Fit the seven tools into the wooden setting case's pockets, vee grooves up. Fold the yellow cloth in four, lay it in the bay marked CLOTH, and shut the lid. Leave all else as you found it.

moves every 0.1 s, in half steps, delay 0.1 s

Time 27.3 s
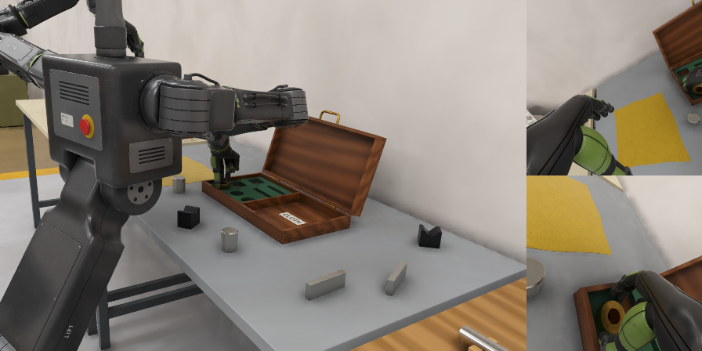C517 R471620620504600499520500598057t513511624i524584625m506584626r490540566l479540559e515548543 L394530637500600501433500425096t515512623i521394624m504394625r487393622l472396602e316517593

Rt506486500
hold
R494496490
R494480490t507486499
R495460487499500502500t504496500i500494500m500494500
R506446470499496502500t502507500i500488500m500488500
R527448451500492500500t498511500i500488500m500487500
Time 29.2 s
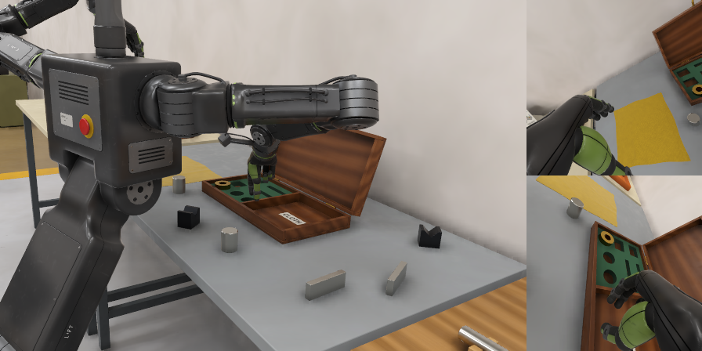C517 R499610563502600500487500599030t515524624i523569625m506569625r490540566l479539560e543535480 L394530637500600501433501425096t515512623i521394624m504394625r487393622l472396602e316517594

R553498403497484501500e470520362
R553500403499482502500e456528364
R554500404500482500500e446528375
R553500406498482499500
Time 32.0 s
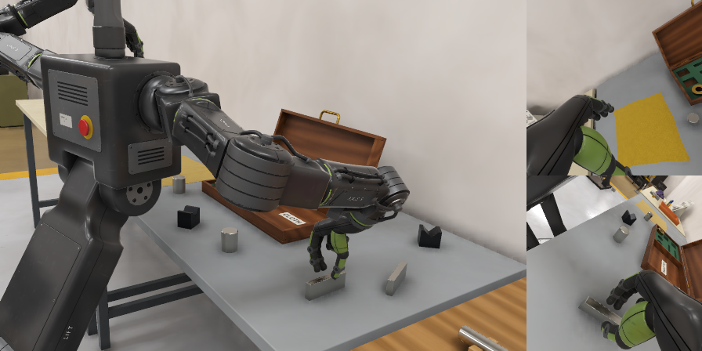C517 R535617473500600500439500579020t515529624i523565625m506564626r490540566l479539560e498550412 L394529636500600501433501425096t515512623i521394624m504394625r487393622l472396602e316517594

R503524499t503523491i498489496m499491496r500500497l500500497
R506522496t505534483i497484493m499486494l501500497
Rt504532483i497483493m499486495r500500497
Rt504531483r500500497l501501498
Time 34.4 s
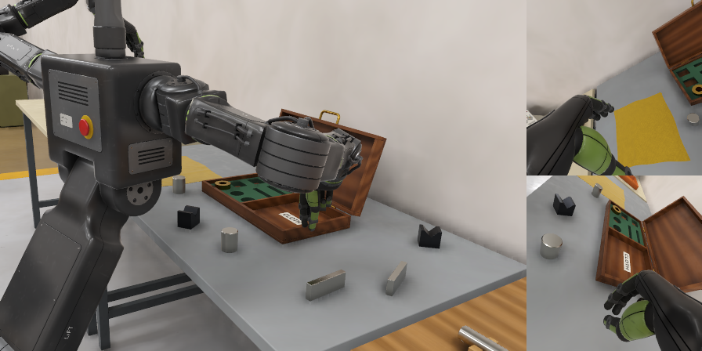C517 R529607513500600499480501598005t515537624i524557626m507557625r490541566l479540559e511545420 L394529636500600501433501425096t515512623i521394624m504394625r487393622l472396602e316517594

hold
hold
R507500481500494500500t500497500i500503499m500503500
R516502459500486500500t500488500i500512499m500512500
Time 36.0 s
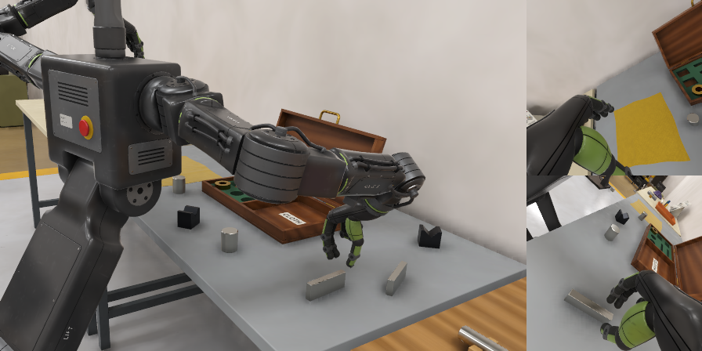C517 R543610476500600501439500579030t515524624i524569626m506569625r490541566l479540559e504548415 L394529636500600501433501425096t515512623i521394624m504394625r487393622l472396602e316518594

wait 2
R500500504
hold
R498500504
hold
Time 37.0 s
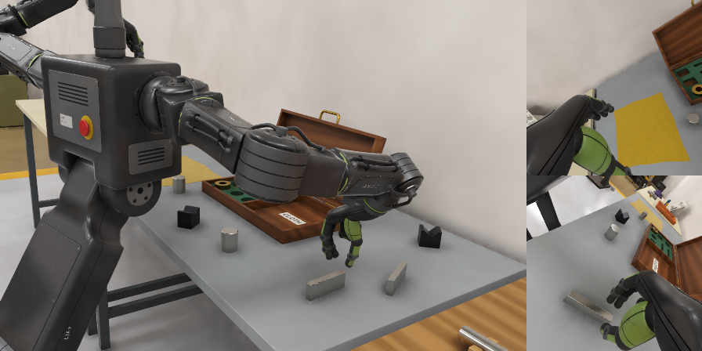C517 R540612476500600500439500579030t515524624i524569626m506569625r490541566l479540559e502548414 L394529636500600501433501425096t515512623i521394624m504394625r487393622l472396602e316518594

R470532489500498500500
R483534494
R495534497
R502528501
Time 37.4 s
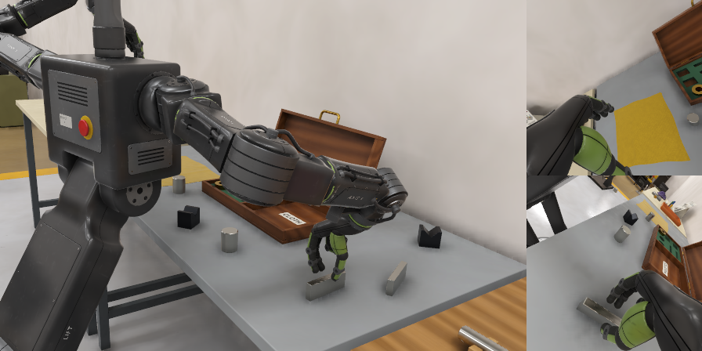C517 R535618474501600500438500578030t515524624i524569626m506569625r490541566l479540559e500548413 L394529636500600501433501425096t515512623i521394624m504394625r487393622l472396602e316518594

R502520501
hold
R499502502
hold
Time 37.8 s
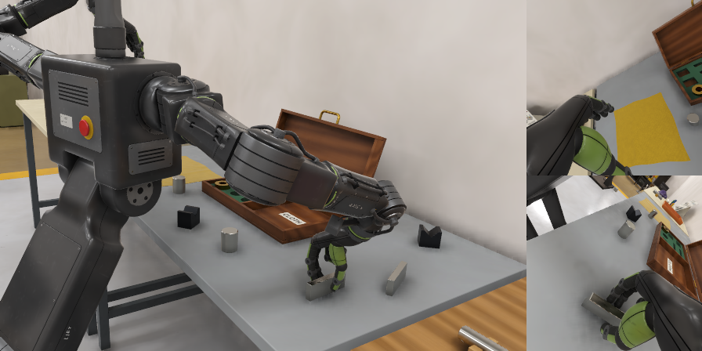C517 R535623474500600500438500578030t515524624i524569626m506569625r490541566l479540559e501548413 L394529636500600501433501425096t515512623i521394624m504394625r487393622l472396602e316518594

Rt500512500i500488500m500488500
Rt501511498i499495499m500496499r500500499
Rt500504500i500496500m500497500r500499500
Rt500503500i500499500m500495500
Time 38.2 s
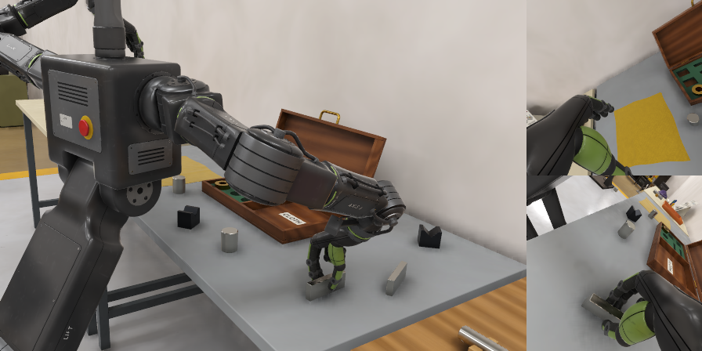C517 R535623475500600500438500578015t515532624i524562626m507562625r490541566l479540559e501548413 L394529636500600501433501425096t515512623i521394624m504394625r487393622l472396602e316518594

Rt500500501i500501500m500496500
Rt500503500m500495500
Rt501507498i499495499m499496498
Rt502522491i498486496m499488494r500501498l500500498
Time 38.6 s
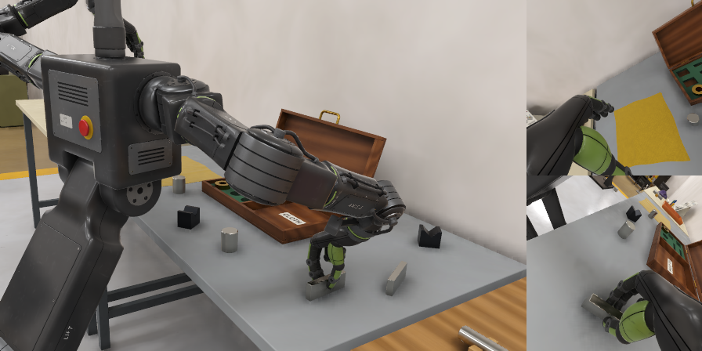C517 R535623475500600500438500578013t515534624i524563625m507561626r490540566l479540559e501548413 L394529636500600501433501425096t515512623i521394624m504394625r487393622l472396602e316518594

Rt504535482i497480492m499481490r500500497
Rt505537479i497480491m499480489l500500497
Rt505536480i497481492m497481490r500500497
Rt504535482r500500497l501500498
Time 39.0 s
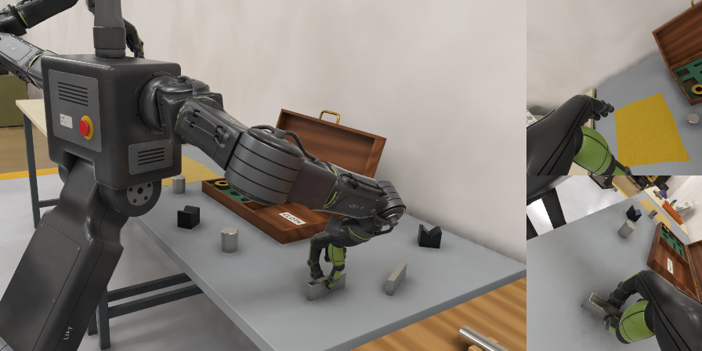C517 R535623474500600500438500578007t515537623i523559625m506559625r491540563l479540557e501548413 L394529636500600501433501425096t515512623i521394624m504394625r487393622l472396602e316518594

Rt505533483i498482493m499482491l501501498
Rt503530485i498484494m495484492r500500497l500501498
Rt503527488i498487495m495486494l500500498
R499488502t502521491i498489496m497488495r500500497l500500498
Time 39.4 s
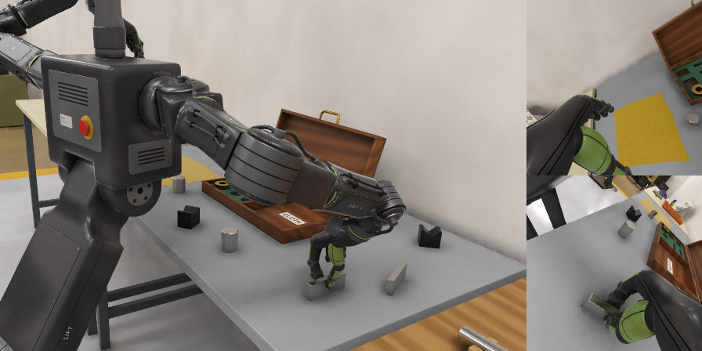C517 R535623474500600500438500578008t516536624i524559625m508559625r491540560l479540554e501548413 L394529636500600501433501425096t515512623i521394624m504394625r487393622l472396602e316518594

R501470503t503519492i499489496m500489495r499501498l500501498e489506495
R499448515500502500500t502518493i499490497m500490495l500501498
R494428535500510500500t502518493r500501499
R489436559500518500500r500501499l500501499
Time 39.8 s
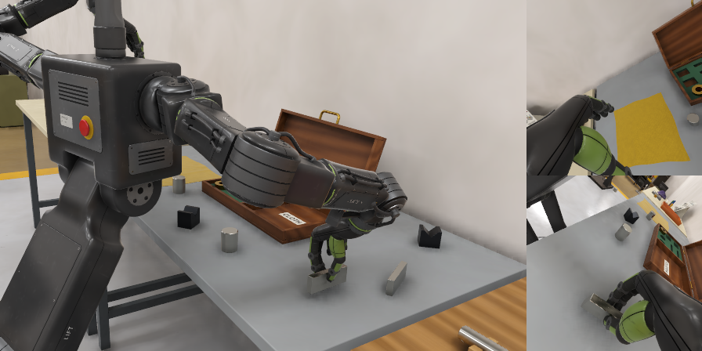C517 R535618476500600500438500579008t515536623i524559625m507559625r490541558l479541552e500548413 L394529636500600501433501425096t515512623i521394624m504394625r487393622l472396602e316518594

R485460584500528500500t502519493
R482482598500534500500
R481492605500536500500t502521492i498490496m499489495r500501499
R481494606500536500500e544496529
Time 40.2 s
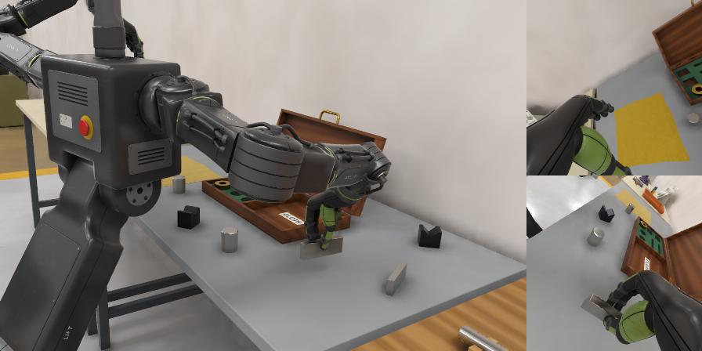C517 R532608494500600500457500590009t515535624i523559625m506559625r490541557l478542551e505546416 L394529636500600501433501425096t515512623i521394624m504394625r487393622l472396602e316518594

R481494605501536498500
R483494606501536498500
R481494606501536498500
R481492606503536499500t503522491i499489496r499501500
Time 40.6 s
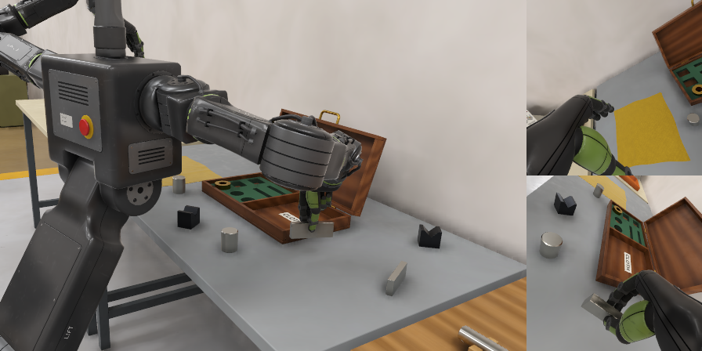C517 R529608514500600499479501598008t515536624i523559625m506559625r490542556l478542551e515544422 L394529636500600501433501425096t515512623i521394624m504394625r487393622l472396602e316517594

R481492606503536499500
R481492606501534498500
R481492606501534498500
R481492606503536499500t502522491
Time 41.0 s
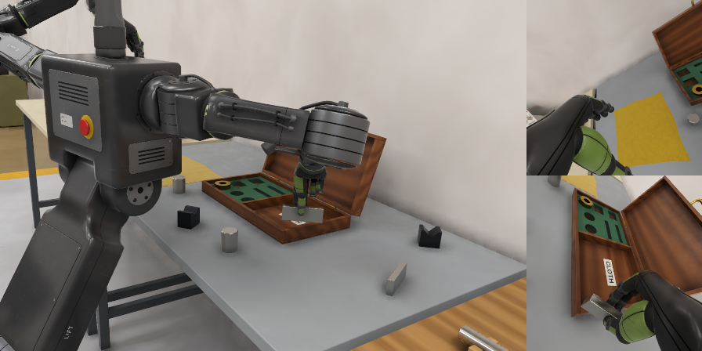C517 R525607537500600499505501600008t515536624i523559625m506559625r490543556l478542551e530541440 L394529637500600501433501425096t515512623i521394624m504394625r487393622l472396602e316517594

R481492606504538497500e548490629
R481490606504538497500e537492637
R480490604501536498500e524498637
R479492601500536500500e509502639
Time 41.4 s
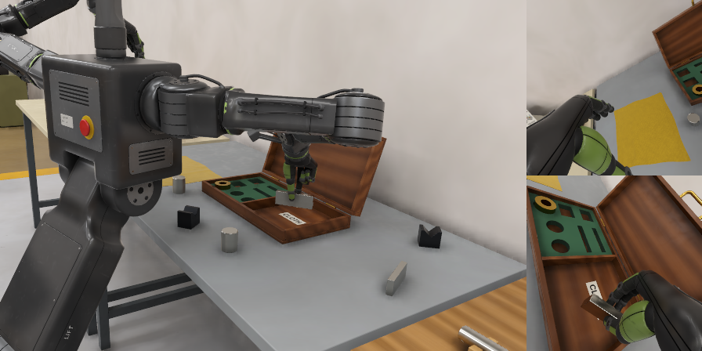C517 R521606563500600500534500594008t515536624i523559625m506559625r490543556l478542551e543540475 L394529637500600501433501425096t515512623i521394624m504394625r487393622l472396602e316517594

R479494601500536500500e498504635
R481490602503536499500e483502632
R479492601503536499500e474504628
R480490599501534498500e462504622
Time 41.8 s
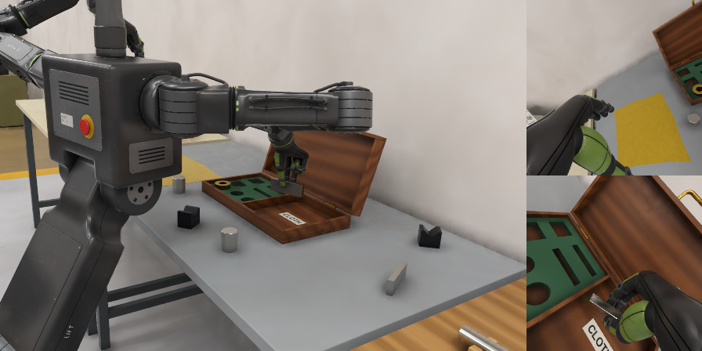C517 R518606583500600499555501583008t515536624i523559625m506559625r490543556l478542551e542540497 L394530637500600501433501425096t515512623i521394624m504394625r487393622l472396602e316518594

R480490599501534498500e453504617
R480492599501536498500e442506612
R481492598500536500500t502521492e434506606
R484508577502528501500
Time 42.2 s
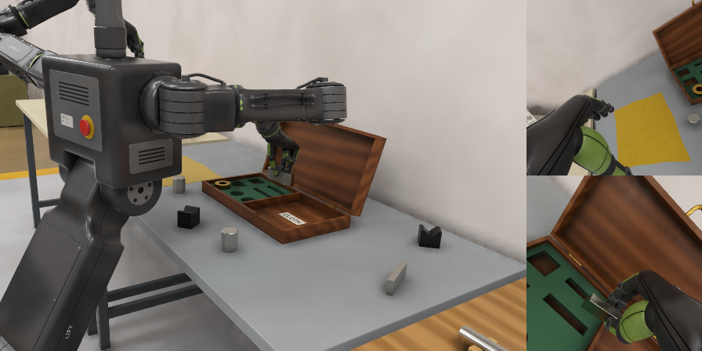C517 R514605605500600499575500566008t515536624i523559625m506559625r490543556l478542551e533542523 L394530637500600501433500425096t515512623i521394624m504394625r487393622l472396602e316518593

R490536542503514499500
R497546514501506498500
R503538499
R502520496
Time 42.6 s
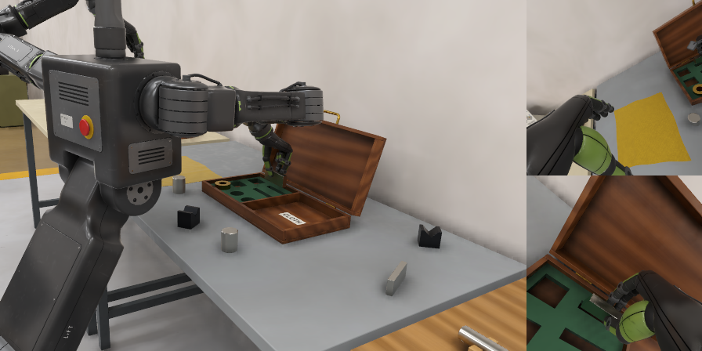C517 R512611617500600499584501555008t515536624i523559625m506559625r490543556l478542551e524547535 L394530637500600501433500425096t515512623i521394624m504394625r487393622l472396602e316518593

R500506496
hold
R501496498
R501496498
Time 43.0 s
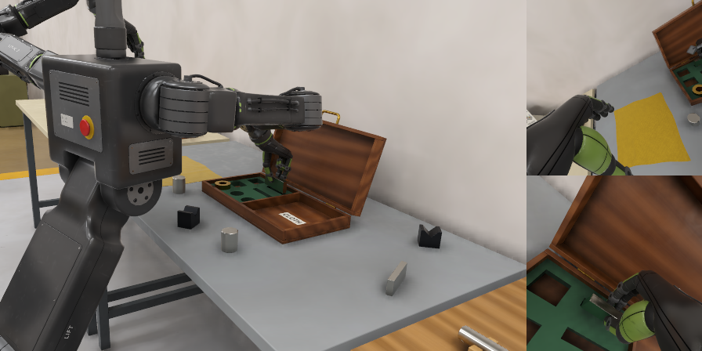C517 R512615617500600499584500554008t515536624i523559625m506559625r490543556l478542551e523549535 L394530637500600501433501425096t515512623i521394624m504394625r487393622l472396602e316518593

hold
hold
hold
R499494493
hold
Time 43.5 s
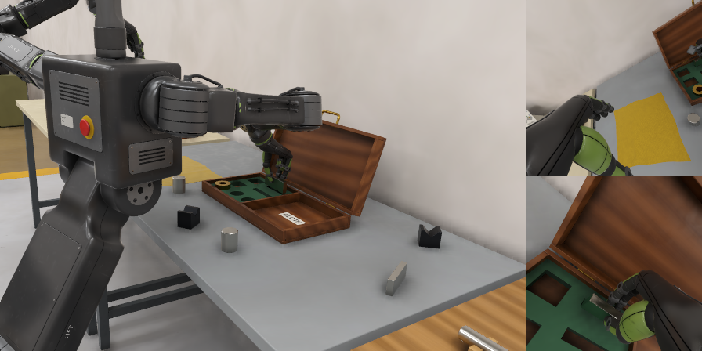C517 R512615617500600499584500555008t515536624i523559625m506559625r490543556l478542551e523549535 L394530637500600501433501425096t515512623i521394624m504394625r487393622l472396602e316518593

hold
R502494496
Rt502520492m500490495
hold
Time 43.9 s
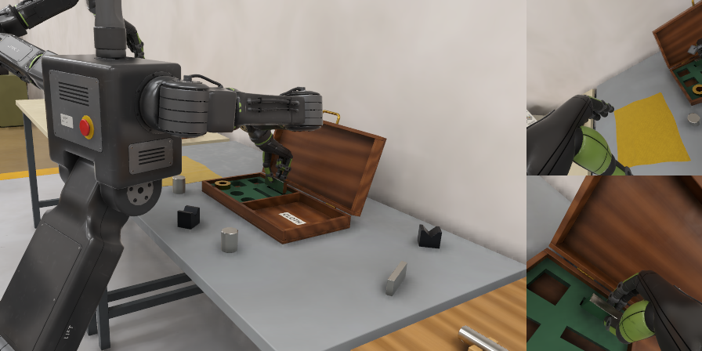C517 R513615617500600499584500555008t515536624i523559625m506559625r490543556l478542551e524549535 L394530637500600501433501425096t515512623i521394624m504394625r487393622l472396602e316518593

R504498502
R509502504499498497500
R507502504
hold
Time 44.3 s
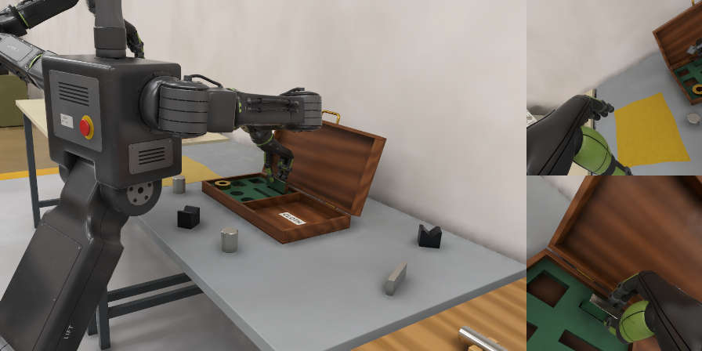C517 R514615618501600499583500555008t515535624i524559625m507559625r490543556l478542551e523549535 L394530637500600501433501425096t515512623i521394624m504394625r487393622l472396602e316518593

R499498497
R500500496
R500502496
R502504496
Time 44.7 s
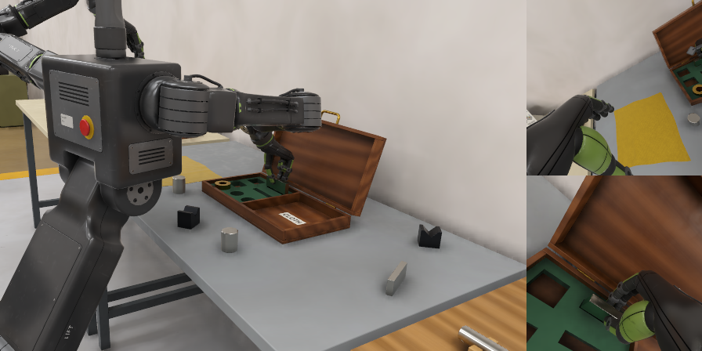C517 R514616618501600499583500555008t515535624i524559625m507559625r490543556l478542551e523549536 L394530637500600501433501425096t515512623i521394624m504394625r487393622l472396602e316518593

R501504498
R499502497
hold
Rt503520492i498488495
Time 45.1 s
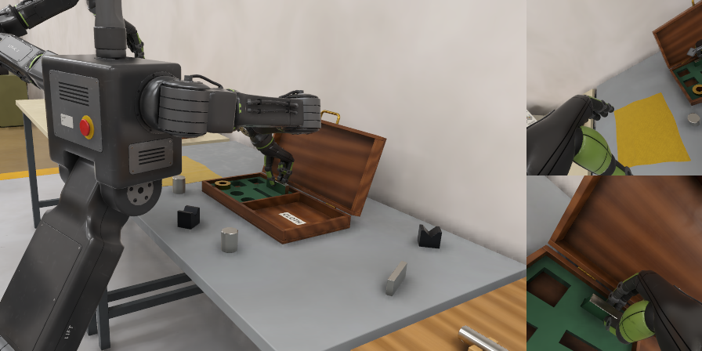C517 R514618618501600499583500555008t515535624i524559625m507559625r490543556l478542551e523551536 L394530637500600501433501425096t515512623i521394624m504394625r487393622l472396602e316518593

hold
hold
R501500498
R501504498e496500504
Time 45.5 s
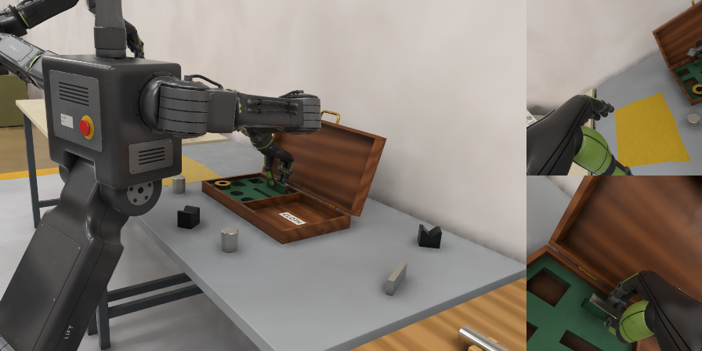C517 R514618618501600499583500555008t515535624i524559625m507559625r490543556l478542551e523551536 L394530637500600501433501425096t515512623i521394624m504394625r487393622l472396602e316518593

R499508497t503521491e496498503
R499508497t502516494i498491496m499492496
R499504497t501506498i499497499m500497499
Rt500499500i500501500m500501500
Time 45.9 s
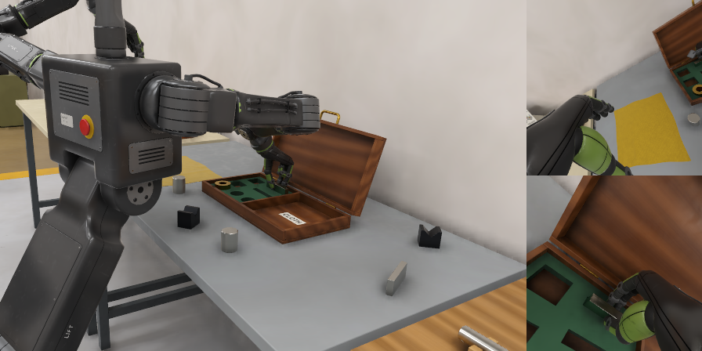C517 R514621618501600499583500555009t515535624i523559625m507559625r490543556l478542551e522551536 L394530637500600501433501425096t515512623i521394624m504394625r487393622l472396602e316518593

Rt500497500i501503500m500503500
R500496496t500496500i500505500m500505500
Rt500493500i500508500m500508500r500498503l501498503
Ri500505500m500506500r500498506l500499503
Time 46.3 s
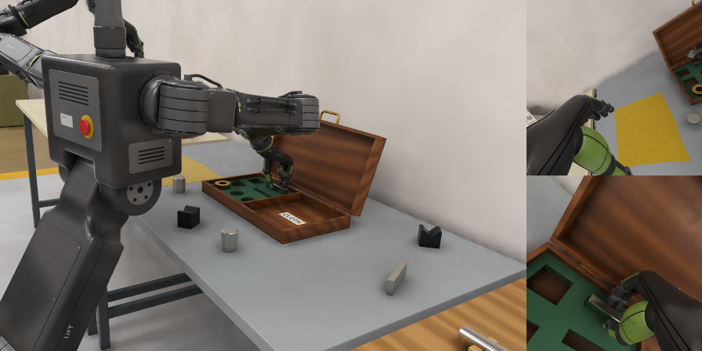C517 R514620618501600499583500555017t515531624i523563625m507563625r490543556l478542551e522551536 L394530637500600501433501425096t515512623i521394624m504394625r487393622l472396602e316518593

Rr500499504l501498505
Rt500499500r500500502l500499503
Rr500500502
Rm499501500l500500502
Rr500500502
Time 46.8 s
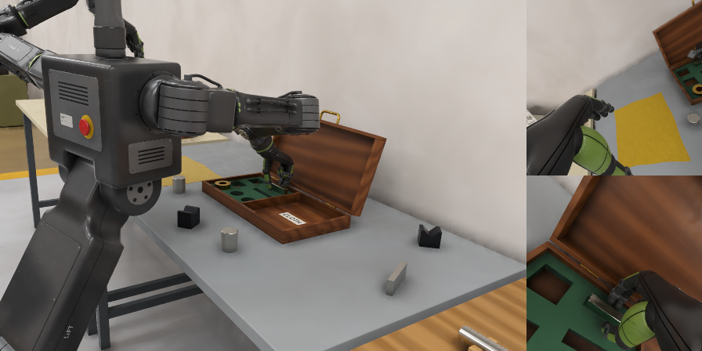C517 R514620618501600499583500555025t515526624i524567625m507567625r490541562l478540556e522551536 L394530637500600501433501425096t515512623i521394624m504394625r487393622l472396602e316517594

Rr500500502
Rr500500502l501500502
Rr500500502
hold
Rr500499501l500499501
R501496498m501501501r500499501
R501478498m501502501
R503460495t500498501i500502501m501504501
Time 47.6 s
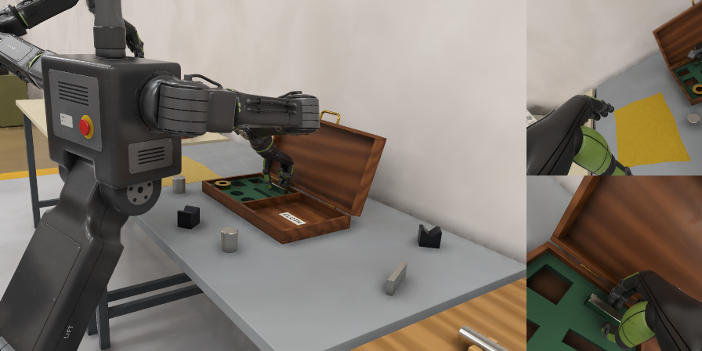C517 R514620618501600499583500555025t515526624i524567625m506567625r490540566l478539560e522551536 L394530637500600501433501425096t515512623i521394624m504394625r487393622l472396602e316517594

R511448474502506501500m500502500
R520448450499512502500t500498500i500502500
R530466426499518502500e538476454
R536488409500520500500e542486443
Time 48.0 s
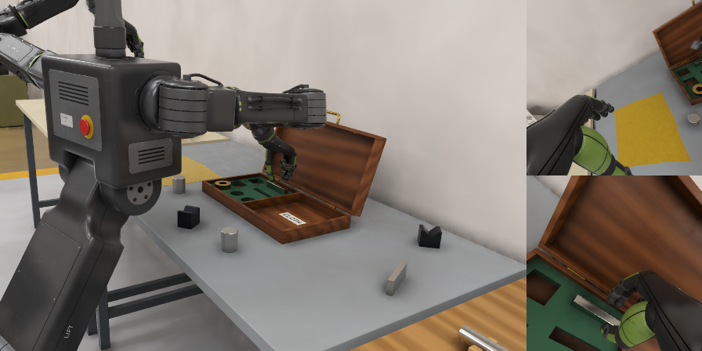C517 R516611613501600499586500552030t515524625i524569626m507570626r490540566l478539560e527546532 L394530637500600500433501425096t515512623i521394624m504394625r487393622l472396602e316518594

R542498402500522500500e545490433
R543500401500524500500
R541500400500524500500
R540496402500522500500
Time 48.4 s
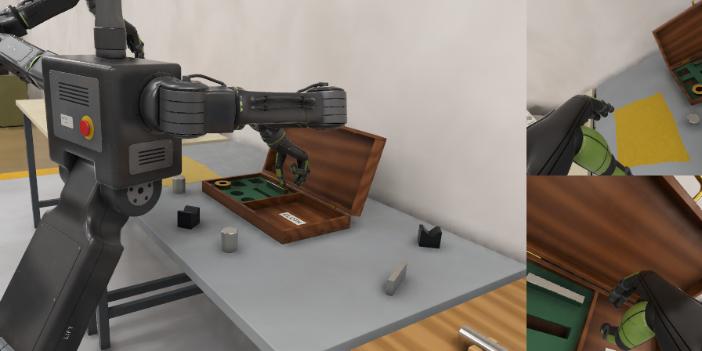C517 R524610592501600499593500537030t515524624i524569625m507570626r490540566l478539560e536544517 L394530637500600500433500425096t515512623i521394624m504394625r487393622l472396602e316518594

R540500402499524502500e527498424
R542500402499524502500e521496426
R542500402498524499500e519496420
R541502400498522499500e515498416
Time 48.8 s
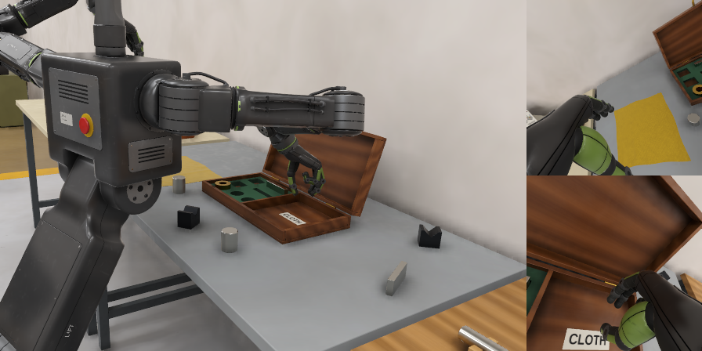C517 R533610569500600500598500518030t515524624i524569625m506570626r490540566l478539560e542544495 L394530637500600501433501425096t515512623i521394624m504394625r487393622l472396602e316518594

R541496400500522500500e509492415
R543498401500524500500
R542498402500524500500
R542500402500522500500
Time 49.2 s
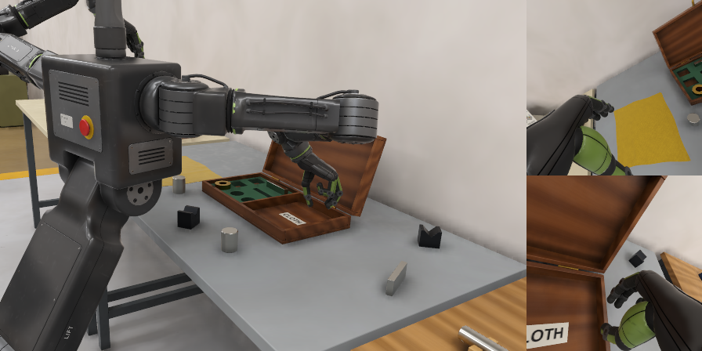C517 R541610550500600500600500503030t515524624i524569625m506570626r490540566l478539560e543543481 L394530637500600501433501425096t515512623i521394624m504394625r487393622l472396602e316518594

R540500402500522500500
R540500402498524499500
R540500402498524499500
R540500402500522500500
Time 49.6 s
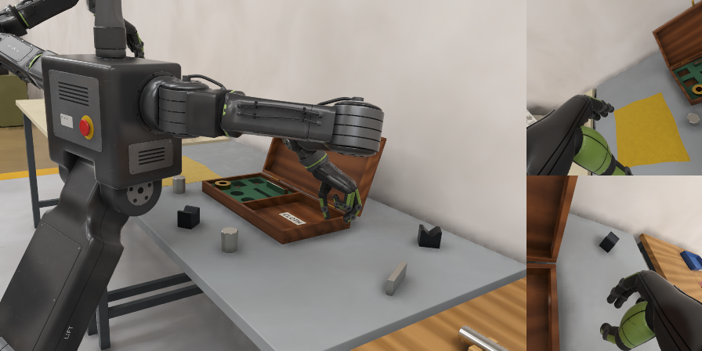C517 R550610526500600500599500483030t515524624i524569625m506570626r490540566l478539560e538543455 L394530637500600501433501425096t515512623i521394624m504394625r487393622l472396602e316518594

R542498402500522500500
R542498402500524500500
R540498402500524500500
R539500403500524500500
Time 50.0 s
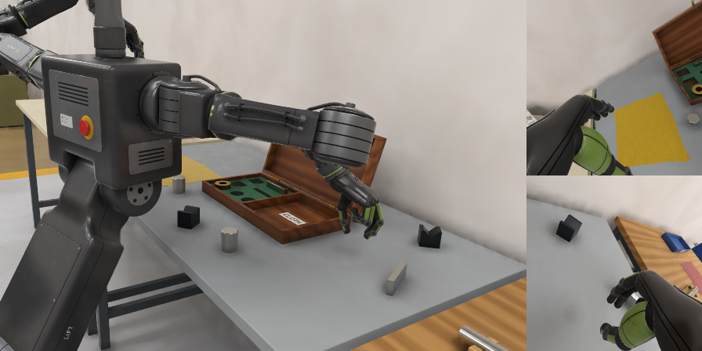C517 R557610507500600500595500468030t515524624i524569625m506570626r490540566l478539560e531543441 L394529637500600501433501425096t515512623i521394624m504394625r487393622l472396602e316518594

R538500410498522499500
R534500419498518499500
R526498439500514500500
R516498463500510500500
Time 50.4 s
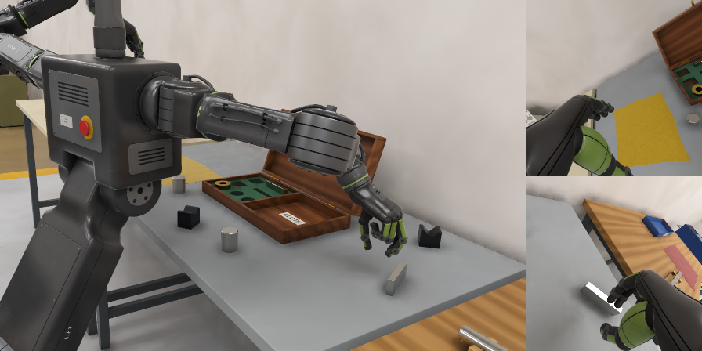C517 R565610487500600500589500454030t515524624i524569625m506570626r490540566l478539560e521542428 L394529636500600501433501425096t515512623i521394624m504394625r487393622l472396602e316518594

R508498484
hold
hold
R499500502
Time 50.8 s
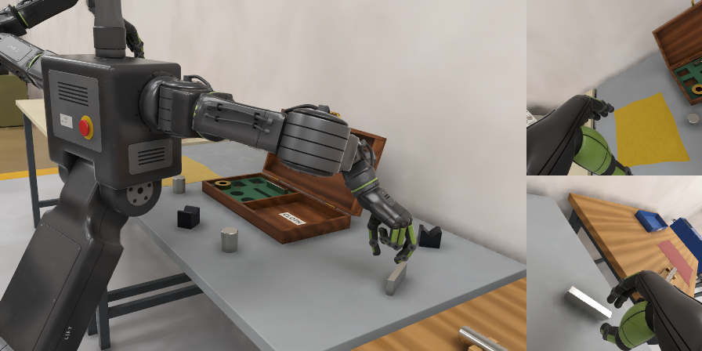C517 R567610482500600500586500450030t515524624i524569625m506570626r490540566l478539560e519542426 L394529637500600501433501425096t515512623i521394624m504394625r487393622l472396602e316518594

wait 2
R499500502
R498500504
R498500504
hold
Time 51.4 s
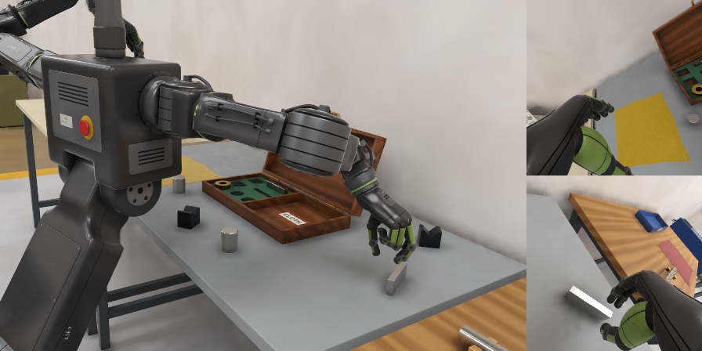C517 R567610482500600500586500450030t515524624i524569625m506570626r490540566l478539560e519542426 L394529637500600501433501425096t515512623i521394624m504394625r487393622l472396602e316518594

hold
R515508510
R530518520
R535528524500502500500
